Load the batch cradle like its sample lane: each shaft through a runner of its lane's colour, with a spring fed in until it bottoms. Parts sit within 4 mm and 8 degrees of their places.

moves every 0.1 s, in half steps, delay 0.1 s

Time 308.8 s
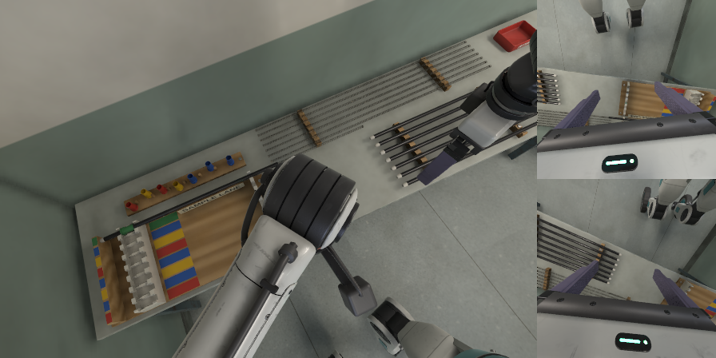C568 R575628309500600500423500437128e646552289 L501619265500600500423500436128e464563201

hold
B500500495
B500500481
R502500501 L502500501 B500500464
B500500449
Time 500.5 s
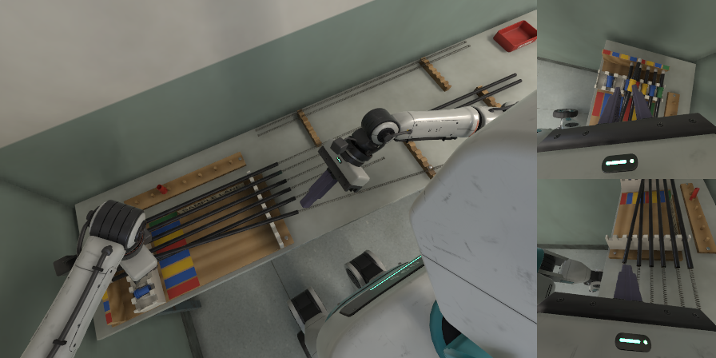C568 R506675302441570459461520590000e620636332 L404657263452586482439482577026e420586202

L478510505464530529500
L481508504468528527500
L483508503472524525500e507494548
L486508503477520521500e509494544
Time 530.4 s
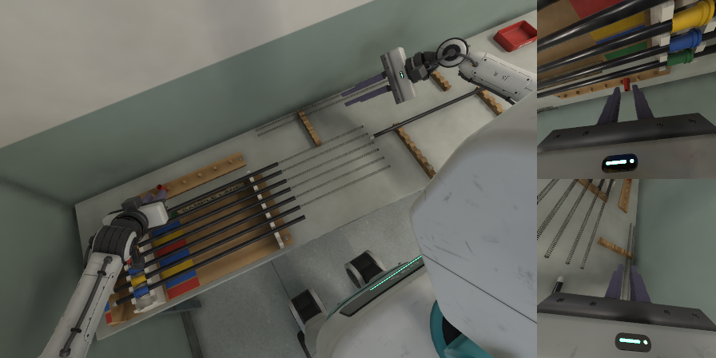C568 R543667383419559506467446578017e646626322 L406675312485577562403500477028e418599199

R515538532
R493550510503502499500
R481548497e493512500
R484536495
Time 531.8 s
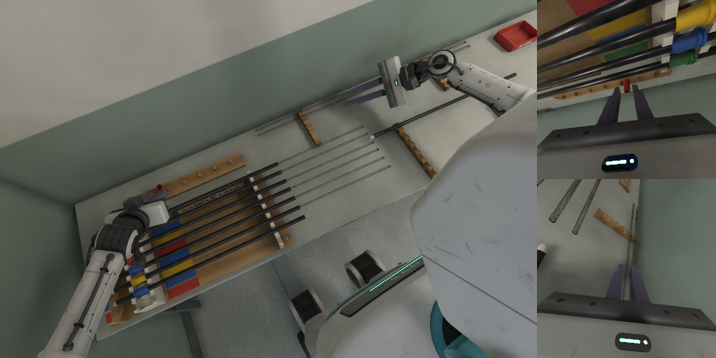C568 R539683388419558509467442575014e640634324 L405678314485577562403500477028e418600202

R479514503 L496524514
R484512502500500500500 L498522513500500500500
R490506501 L498516511
R497502501 L497512508
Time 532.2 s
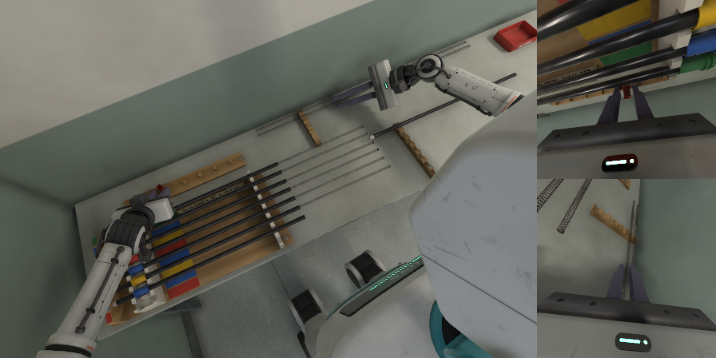C568 R535686389419557509467442575014e636635325 L404684317484577562403500476028e418602207

L497506505
hold
hold
hold
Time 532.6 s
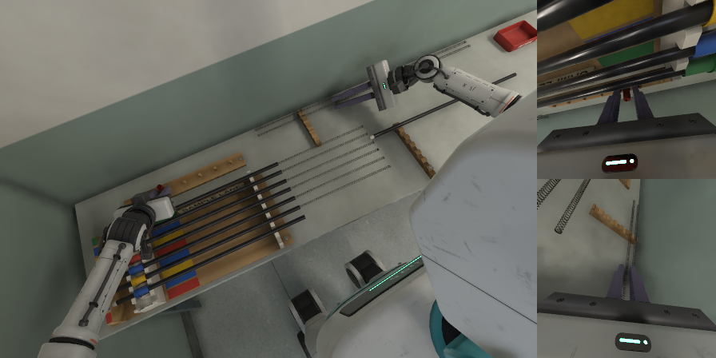C568 R535686389419557509467442575014e636635325 L404685318484577562403500476028e418602208

R500500500500500500486 L501500498500500500484
hold
L500500500
hold
hold
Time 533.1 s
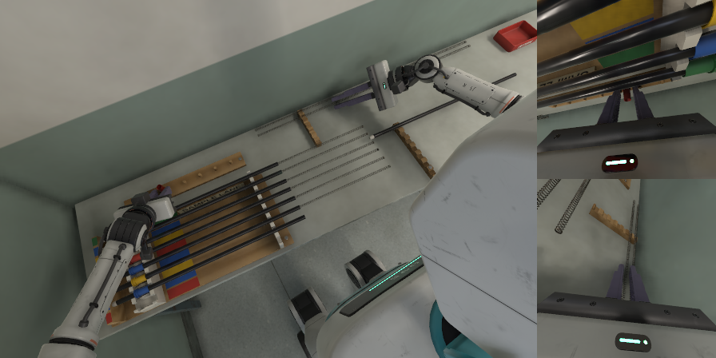C568 R535686389419557509467442575006e636635325 L404685318484577562403500476018e418602207

hold
R502498501 L500498500
R509484504 L500482500
R521466511 L500460500e501478491
R532446516 L500442493496504502500
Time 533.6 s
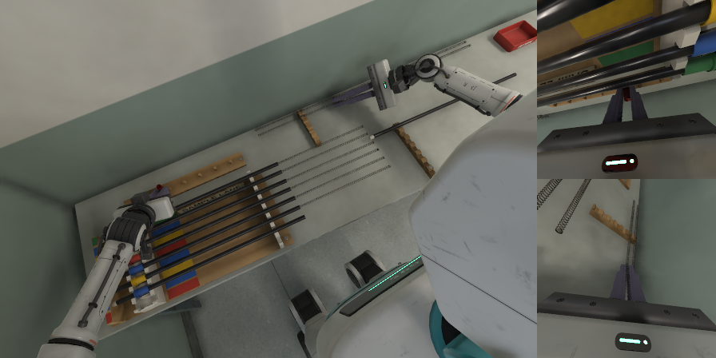C568 R537683390419558509467442575006e638634325 L404682318484577562403500476016e418600207

R538434515 L501438484491508503500
R543442497493498496500 L505454463480516508500
R544458469486500493500 L507472442468524515500
R548478431476500489500 L506478425461532520500
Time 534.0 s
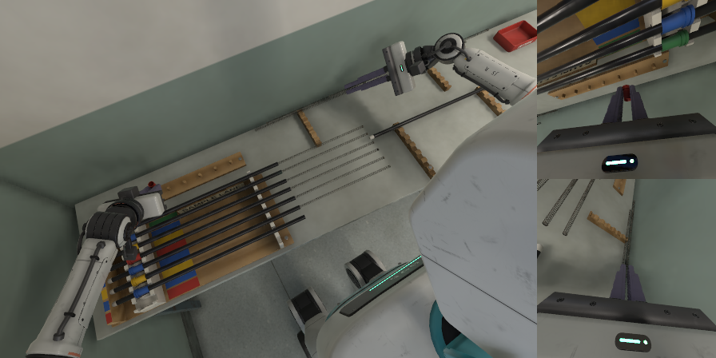C568 R545671390420559507466446577006e644627324 L404671312485582555401492486016e419595202

R553494398467500485500 L508476412454538523500
R552502384462500485500 L508474405449540524500e505468492
R554504378460498484500 L504474402447540525500e505474496
R555504376460498484500 L504480402446542527500e503488499
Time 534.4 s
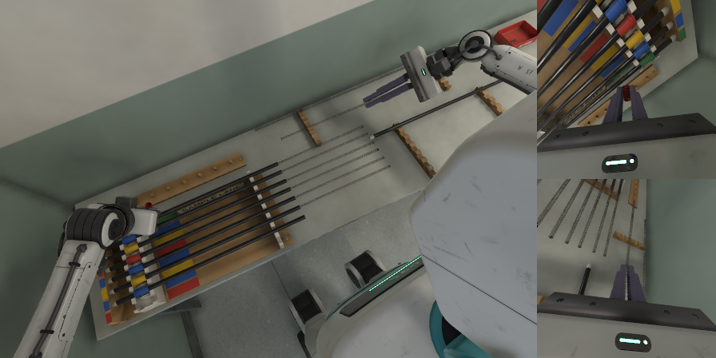C568 R557669368427568492463470588006e656617316 L406665292482594529405476520016e420589198

R554502378460498484500 L503486401446542527500
R552500384462498482500 L500492402446540527500
R551500390463498483500 L499498403447540525500e500500500
R544500404468498486500 L501504407447540525500e498504499
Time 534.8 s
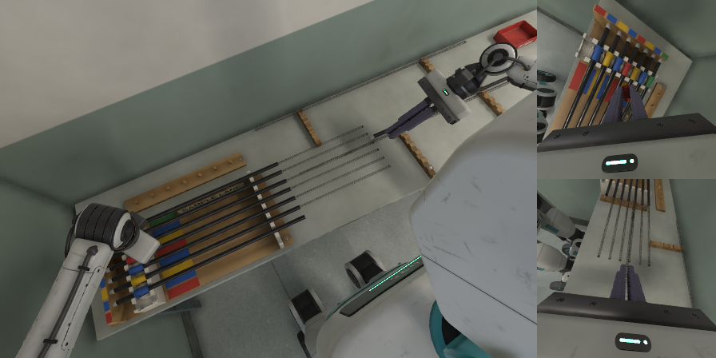C568 R569669342436572472461501592006e664607307 L407662271467594499423474558016e420589197

R533500421473500490500 L500506412450538525500
R518512440481500492500 L500504423457532522500
R501524458489498495500 L499502432462528518500
R489528473 L498502444468524515500
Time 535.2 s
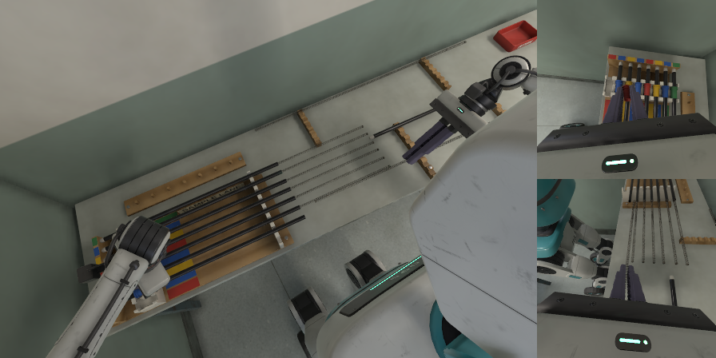C568 R575671326441570460461519590006e666603304 L407663252448583479447488584016e420590196

R482526483 L500504457473520511500
R481516490 L501514469481514507500
R483506493 L501524484489508505500
R491502496 L500528493
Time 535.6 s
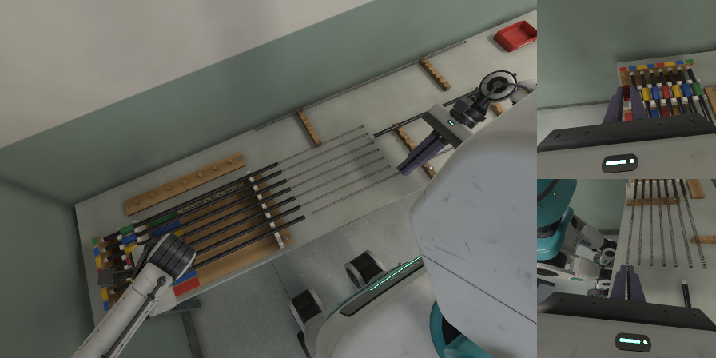C568 R571676322442570458461521590006e665605305 L407665243438574473459499591016e420591197

R496500499 L499526497
L500516500
L500504500500500500500
hold
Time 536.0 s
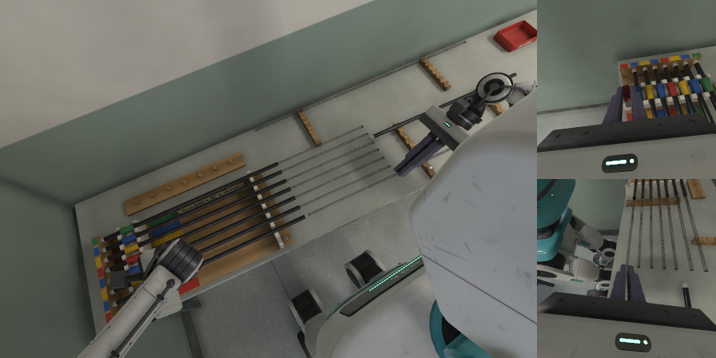C568 R570676322442570459461520590006e665605306 L407669243437573473460500592016e419592198

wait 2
R498498499
R496496495
R493498496
R492500497
